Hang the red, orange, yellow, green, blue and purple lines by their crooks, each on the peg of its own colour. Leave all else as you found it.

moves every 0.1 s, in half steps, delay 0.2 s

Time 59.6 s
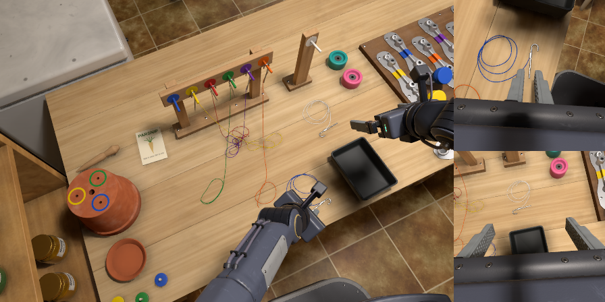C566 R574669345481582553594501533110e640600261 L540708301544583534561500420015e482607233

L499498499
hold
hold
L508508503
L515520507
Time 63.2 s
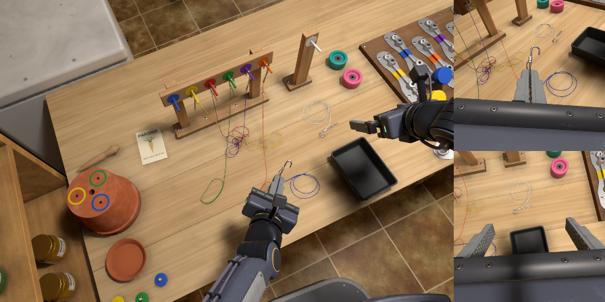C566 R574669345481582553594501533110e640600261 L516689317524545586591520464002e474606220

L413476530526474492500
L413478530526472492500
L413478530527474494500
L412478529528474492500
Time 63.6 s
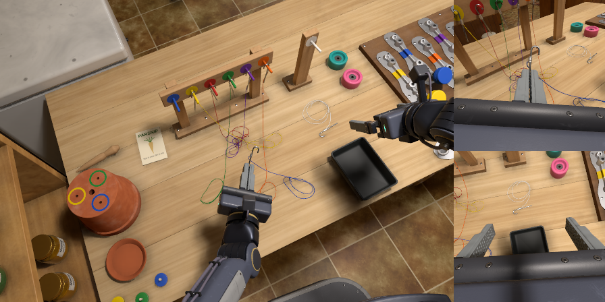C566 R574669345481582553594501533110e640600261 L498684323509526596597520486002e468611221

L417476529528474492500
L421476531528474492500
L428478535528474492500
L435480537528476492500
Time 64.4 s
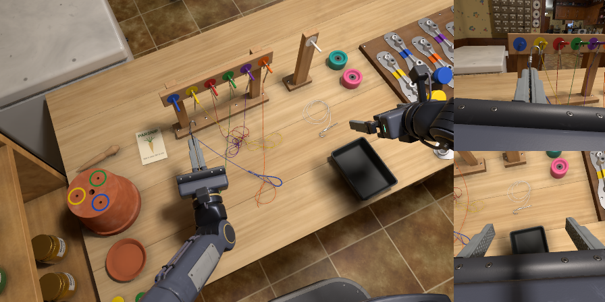C566 R574669345481582553594501533110e640600261 L466676338475488596596506526002e457628232

L494494511
Le505500509
hold
hold
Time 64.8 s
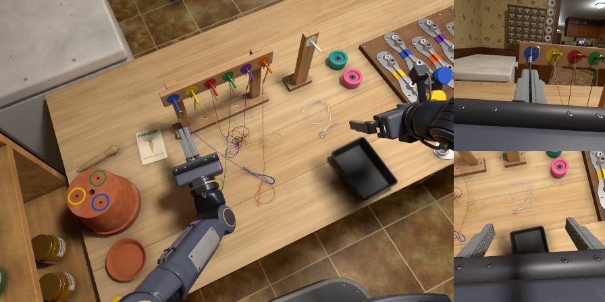C566 R574669345481582553594501533110e640600261 L461675343466479592594501535002e456634238

hold
hold
hold
hold
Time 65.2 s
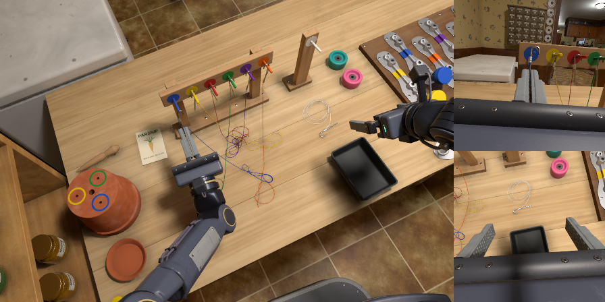C566 R574669345481582553594501533110e640600261 L462675343466479592594501535002e456633238

L498500504
L495502513
L492502521
L491502525
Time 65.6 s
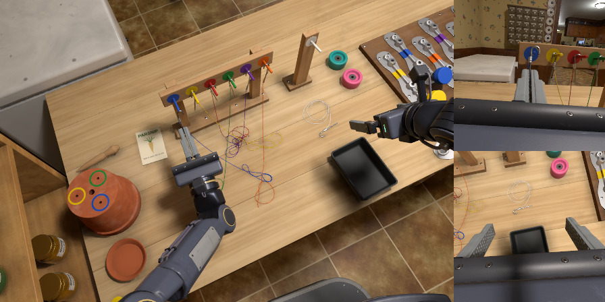C566 R574669345481582553594501533110e640600261 L461675344466479592594501535002e456634238

L489502527
L490504524
L491506517
L496506510500500500513
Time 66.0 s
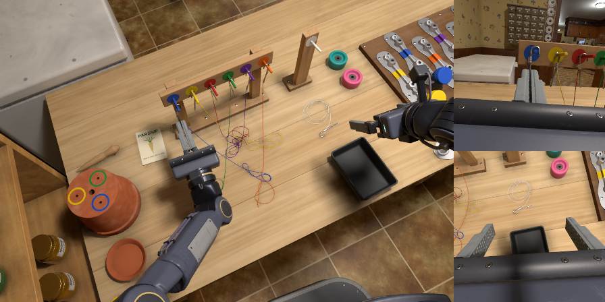C566 R574669345481582553594501533110e640600261 L459676349466479592594501535002e456636241

L498504504
hold
hold
hold
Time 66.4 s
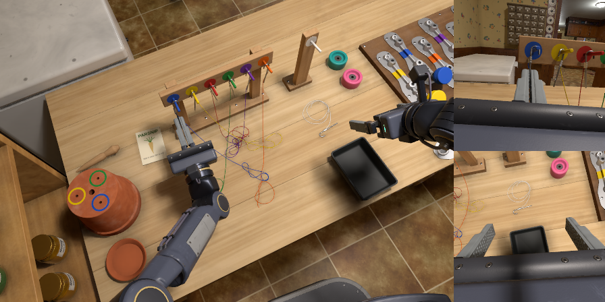C566 R574669345481582553594501533110e640600261 L458677352466479592594501535002e456638242

hold
hold
hold
hold
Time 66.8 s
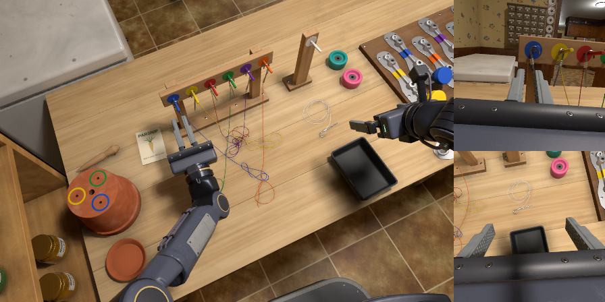C566 R574669345481582553594501533110e640600261 L458677352466479592594501535015e456638242

hold
L503498497
hold
hold
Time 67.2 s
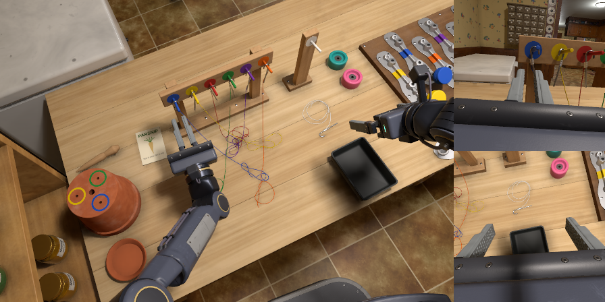C566 R574669345481582553594501533110e640600261 L458677352466479592594501535015e456638242

hold
L509498480
L519498459499500499540
L531494437489500494540
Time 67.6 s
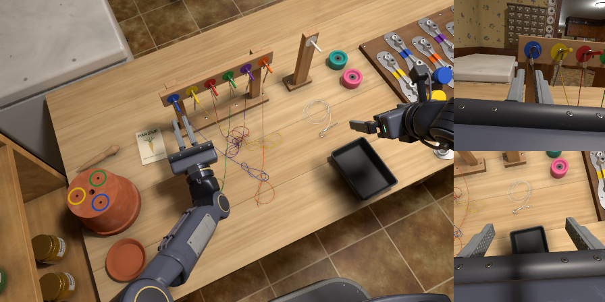C566 R574669345481582553594501533110e640600261 L458677352466479592594501535015e456638242

L541492425480500491540
L549486421472500488540
L549484426469500485540e541410436
L551478429468500484540
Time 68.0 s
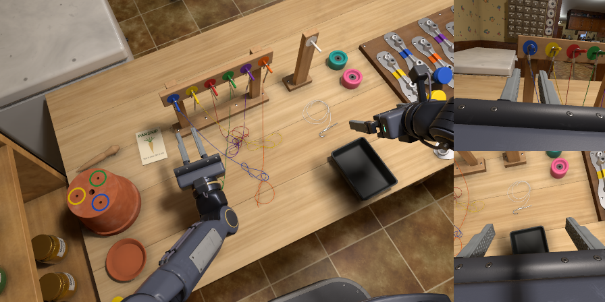C566 R574669345481582553594501533110e640600261 L464676340465487593594500535034e457630235

L551476432466500485540
L550474433468500486533
L545476440472500488500
L537480454479500490500
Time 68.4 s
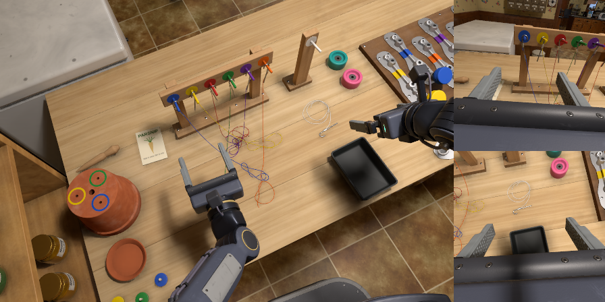C566 R574669345481582553594501533110e640600261 L474673325465512593594498535092e467612221

L525486471486500491500
L512494486493500496500
hold
L500498497
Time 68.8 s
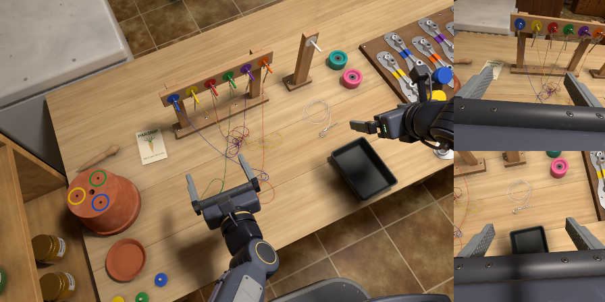C566 R574669345481582553594501533110e640600261 L482669316467529590593496536110e478601208

hold
hold
hold
hold
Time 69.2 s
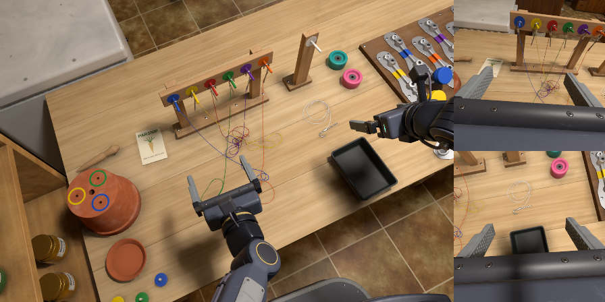C566 R574669345481582553594501533110e640600261 L482668315467530589593496536110e479601206

hold
hold
hold
hold
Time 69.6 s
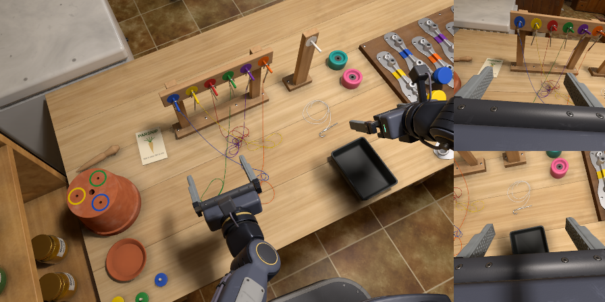C566 R574669345481582553594501533110e640600261 L482668315467530589593496536110e479601206

hold
hold
hold
hold
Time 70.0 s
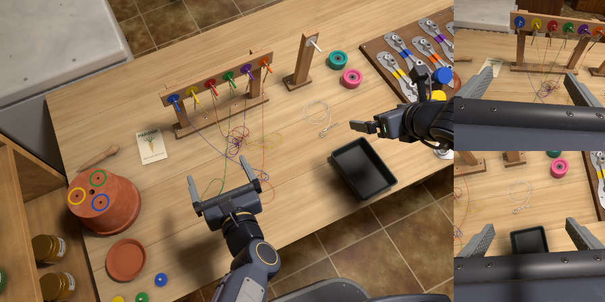C566 R574669345481582553594501533110e640600261 L482668315467530589593496536110e479601206

done
